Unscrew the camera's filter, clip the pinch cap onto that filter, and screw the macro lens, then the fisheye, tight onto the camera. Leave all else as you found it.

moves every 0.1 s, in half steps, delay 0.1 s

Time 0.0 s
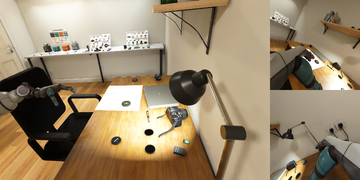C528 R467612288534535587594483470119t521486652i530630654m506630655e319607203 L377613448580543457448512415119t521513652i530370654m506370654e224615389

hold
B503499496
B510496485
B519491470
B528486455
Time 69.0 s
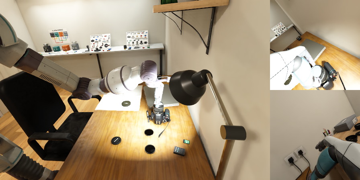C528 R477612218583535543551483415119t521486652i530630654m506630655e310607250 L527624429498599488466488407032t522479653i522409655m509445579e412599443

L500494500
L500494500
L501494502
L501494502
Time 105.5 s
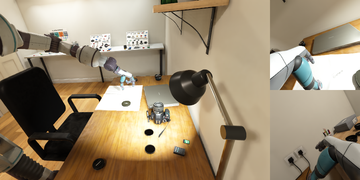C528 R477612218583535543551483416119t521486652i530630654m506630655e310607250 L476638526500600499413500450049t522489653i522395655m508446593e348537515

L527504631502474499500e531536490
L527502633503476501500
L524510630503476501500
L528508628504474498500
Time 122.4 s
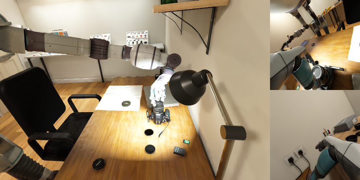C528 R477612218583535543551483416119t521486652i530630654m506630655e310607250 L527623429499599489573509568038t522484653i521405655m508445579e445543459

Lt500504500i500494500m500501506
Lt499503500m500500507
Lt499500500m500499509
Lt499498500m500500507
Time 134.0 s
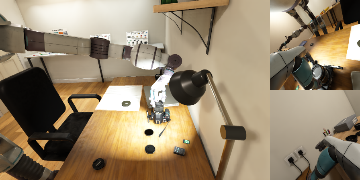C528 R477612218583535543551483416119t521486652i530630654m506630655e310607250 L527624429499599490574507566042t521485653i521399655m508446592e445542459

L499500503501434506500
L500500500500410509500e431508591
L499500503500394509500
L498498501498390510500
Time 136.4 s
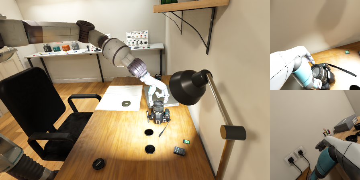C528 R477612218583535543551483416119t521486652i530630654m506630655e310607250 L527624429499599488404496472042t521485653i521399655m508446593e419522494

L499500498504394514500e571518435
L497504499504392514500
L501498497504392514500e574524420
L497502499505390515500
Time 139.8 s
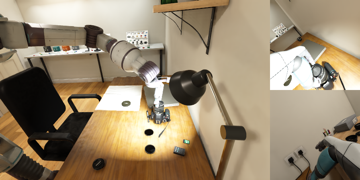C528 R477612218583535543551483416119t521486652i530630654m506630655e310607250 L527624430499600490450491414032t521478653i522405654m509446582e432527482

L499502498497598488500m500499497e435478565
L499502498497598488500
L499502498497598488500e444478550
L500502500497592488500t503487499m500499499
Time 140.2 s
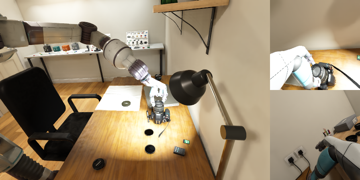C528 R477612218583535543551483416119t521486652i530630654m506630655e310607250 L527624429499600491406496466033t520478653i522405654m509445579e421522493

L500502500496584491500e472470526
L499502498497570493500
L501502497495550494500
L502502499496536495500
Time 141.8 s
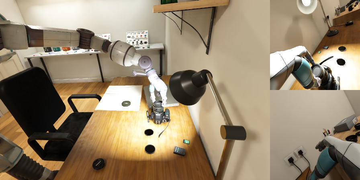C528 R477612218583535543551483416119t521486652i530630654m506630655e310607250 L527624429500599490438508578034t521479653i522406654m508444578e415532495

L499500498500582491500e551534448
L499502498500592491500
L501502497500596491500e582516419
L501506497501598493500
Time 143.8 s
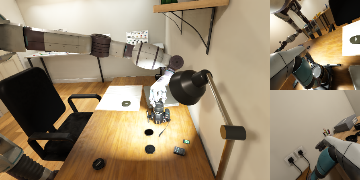C528 R477612218583535543551483415119t521486652i530630654m506630655e310607250 L527625429500599487585507552034t522480653i521407655m508444578e449538455

L501502502504502498500
hold
hold
Lt500489499i501509499
Lt500496500i500503500
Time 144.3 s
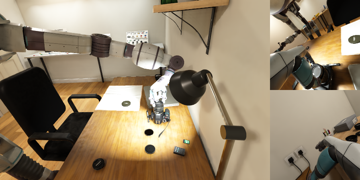C528 R477612218583535543551483416119t521486652i530630654m506630655e310607250 L527625429500599488586506551034t522480653i521407655m508444578e449538455

Lt500501500i500499500
hold
Li500499500
Lt499500500i500499500
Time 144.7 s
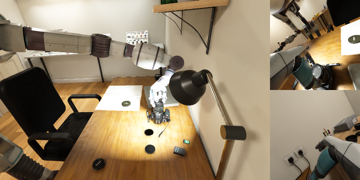C528 R477612218583535543551483416119t521486652i530630654m506630655e310607250 L527625429500599488586506551037t522483653i521406655m508444578e449538455

L501498502t500502500i500497500
Lt499506500i500493500m500501504
Lt499506500i500493500m500500507
Lt499503500m500499509
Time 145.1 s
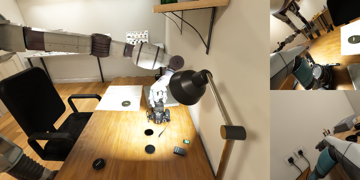C528 R477612218583535543551483416119t521486652i530630654m506630655e310607250 L527625429500599489586506551045t522488653i521399655m508445582e449538455

Lt500499500m500500508
Lm500501506
Lm500501504
hold
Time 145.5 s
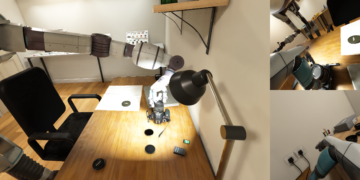C528 R477612218583535543551483416119t521486652i530630654m506630655e310607250 L527625429500599489586505551045t522487653i521398655m508446591e449538455

L500498500501496502500m500500502
L500496500501480506500m500500501
L499494498500460509500
L497498499501432511500e466506551
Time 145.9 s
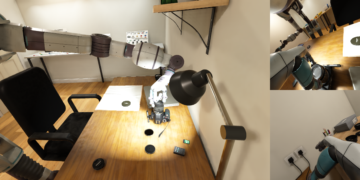C528 R477612217583535543551484415119t521486652i530630654m506630655e310607250 L527624429498599489578508562045t522487653i521398655m508446593e448539456

L498500501501412511500
L499500503501400511500e427504601
L498502501501398511500
L498500501500398509500e409494605
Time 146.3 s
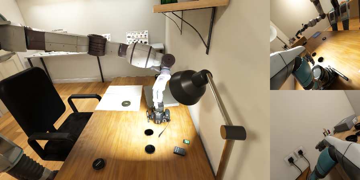C528 R477612218583535543551483416119t521486652i530630654m506630655e310607250 L527624429496599490522510597045t522487653i521398655m508446593e436539474

L498498501500400509500
L498498501499402507500e416478586
L498502501499406507500
L498500501500416504500
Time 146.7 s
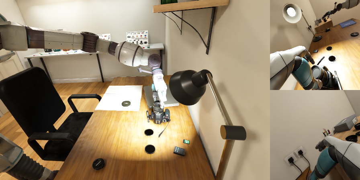C528 R477612218583535543551484416119t521486652i530630654m506630655e310607250 L527624429496599490455507589045t522487653i521398655m508446593e421535490

L500496500499430503500e465452538
L499498498498456501500
hold
hold
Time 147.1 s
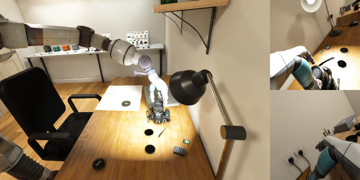C528 R477612218583535543551483416119t521486652i530630654m506630655e310607250 L527623429497599488428506569045t522487653i521398655m508446593e417528495

hold
L500498500500500500500
hold
L500500500t500497500i500502500
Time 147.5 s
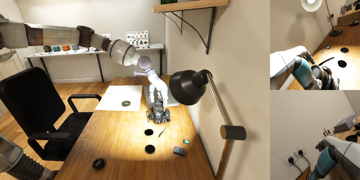C528 R477612218583535543551483416119t521486652i530630654m506630655e310607250 L527624429497599488428506569045t522487653i521398655m508446593e416528495

L502500504501502502500t500494500i500506500
L503500507499504503500t500491500i500509500
Lt500490500i501510500
L502502504500504500500t499499500i500501500
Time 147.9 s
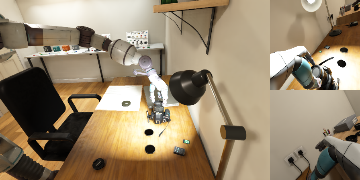C528 R477612218583535543551483416119t521486652i530630654m506630655e310607250 L528624430496599488429506570035t522480654i522405655m508446593e417529495

Lt500495499i501505499m500500498
L500502500500504500500t500490498i501510498m500501496
L500502500500504500500t500487498i501512498
L500502500499508498500t500485498i502514498m500500496
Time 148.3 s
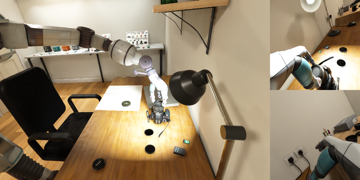C528 R477612218583535543551483416119t521486652i530630654m506630655e310607250 L528624430496599488431506572033t522480653i522406654m508446589e417530494

L500504500498522496500i502514498m500500496
L500506500498538496500m500500496
L499504498498558495500m500500496
L501504497499572492500e545532455
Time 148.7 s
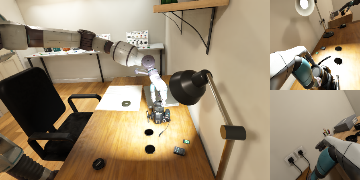C528 R477612218583535543551483416119t521486652i530630654m506630655e310607250 L527624430496599488451509587033t522479653i522406654m509446584e419535491

L501506497497578493500m500500496
L501504497497574493500
L499502498498562495500t499486498m500499497e555512442
L500502500498546496500
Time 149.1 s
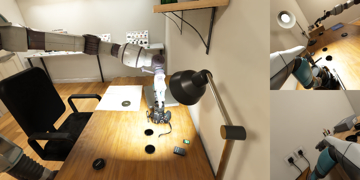C528 R477612218583535543551483415119t521486652i530630654m506630655e310607251 L527625429497599487499513599032t523479653i522406654m509446580e430540480

L500502500500524500500
Lm500499499
hold
L498502501500502500500
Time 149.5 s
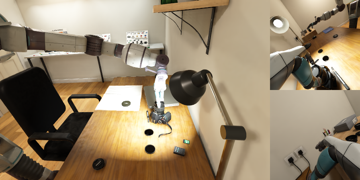C528 R477612218583535543551483415119t521486652i530630654m506630655e310607250 L527625429496599488509512599033t523478653i522406654m509444579e433540477

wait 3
Lt500492499i501509499
L500500500t500499500i500501500
Lt500501500i500499500
L500500500500500500500
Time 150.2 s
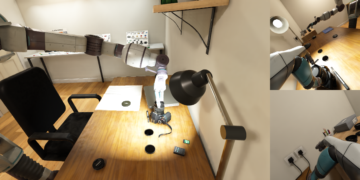C528 R477612218583535543551483416119t521486652i530630654m506630655e310607250 L527625430496599488510512599035t522480653i521404654m509444579e433540477

Lt500501500
Lt500501500i500499500
Lt500504500i500496500
Lt499508500i500491500m500501506
Lt499510500i500490500m500502509
Lt500511500i500490500m500502509
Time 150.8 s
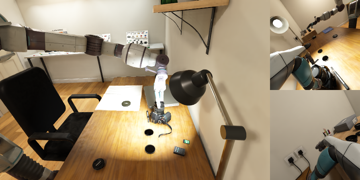C528 R477612218583535543551483416119t521486652i530630654m506630655e310607250 L527625430496599488510512599047t522488653i521395654m509446584e433540477

Lt500511500i500490500m500500507
Lt500509500i500491500m500499505
Li500495500
hold
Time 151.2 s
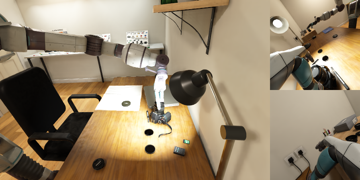C528 R477612218583535543551483416119t521486652i530630654m506630655e310607250 L527625430496599488510512599064t522500653i521384654m508446592e433540477

Lm500500501
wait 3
L501498502
hold
L500496500
L500494500
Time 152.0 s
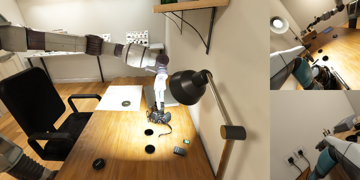C528 R477612218583535543551483416119t521486652i530630654m506630655e310607250 L527624430496599488510512599065t522500653i521384654m508446593e433540477

L501488502
L502478504
L502468504
L502460504
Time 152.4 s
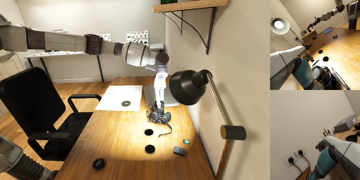C528 R477612218583535543551483416119t521486652i530630654m506630655e310607250 L528620430496599488510512599065t522500653i521384654m508446593e432538478

L500464513500492500500e489476520
L501476535500478500500e471480537
L502490563502460499500e452486553
L501502590502444499500e431490565
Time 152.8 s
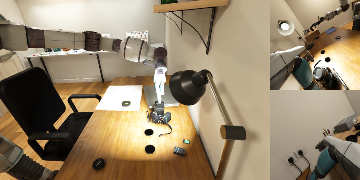C528 R477612217583535543551484416119t521486652i530630654m506630655e310607250 L528615437498599489495511599065t522500653i521384654m508446593e427535485

L504502610505432498500e421482569
L505506623512422501500e422472566
L508510628516418506500e433466555
L511512631518414510500e453460541
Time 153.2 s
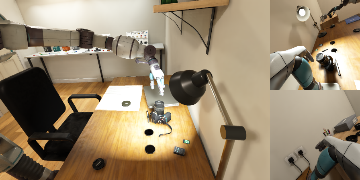C528 R477612218583535543551483416119t521486652i530630654m506630655e310607250 L529616461500600496446503584065t522500653i521384654m508446593e413529497

L512512633516414515500e470458527
L514512637510412517500e485464516
L513512639501412517500e493474508
L512512642493410510500e493484508
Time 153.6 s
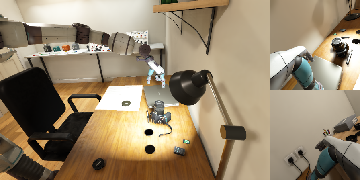C528 R477612218583535543551484415119t521486652i530630654m506630655e310607250 L531619488488599498408490538065t522500653i521384654m508446593e410523500

L508512644487410501500e485492511
L504514643485410491500e474498516
L501514638484414483500e471498518
L501512623487422477500
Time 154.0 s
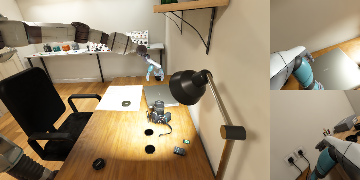C528 R477612218583535543551483416119t521486652i530630654m506630655e310607250 L533621516497598480403493478065t522500653i521384654m508446593e406522503

L500512610491430476500
L501510594494438476500
L501510583495446480500e495500502
L503508578497450484500e496512500
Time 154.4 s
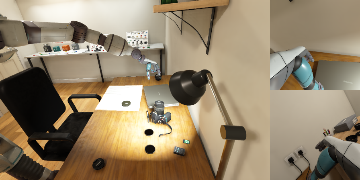C528 R477612218583535543551483415119t521486652i530630654m506630655e310607250 L534623536522595478421503438065t522500653i521384654m508446593e402521505

L501510579498452486500e497526497
L503512589495446485500e505536491
L506510600492440486500
L504512595490442492500
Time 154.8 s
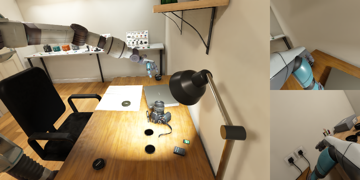C528 R477612218583535543551483416119t521486652i530630654m506630655e310607250 L534624554538591484450505414065t522500653i521384654m508446593e404527503

L506510581489452494500
L505512559492464497500
L504516538495476498500
L503512516
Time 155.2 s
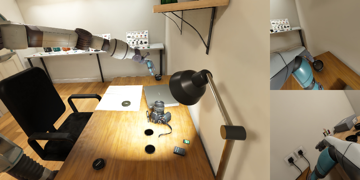C528 R477612218583535543551483415119t521486652i530630654m506630655e310607250 L535627566544589488474499403065t522500653i521384654m508446593e411534497

hold
L501502502
hold
hold
